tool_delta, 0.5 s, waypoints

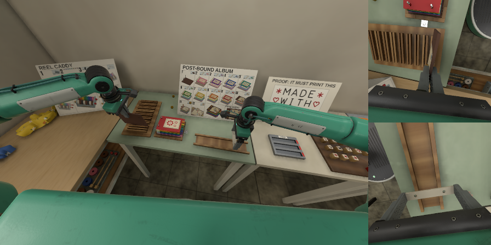R 255 526 334, 0 100 0, 19 0 98, 100. L -276 431 409, 4 99 16, -21 17 -96, 4. Camera 1391, 0 77 64, 100 0 0

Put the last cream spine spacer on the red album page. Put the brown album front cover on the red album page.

R626512486499500499494 L497498499508523534496
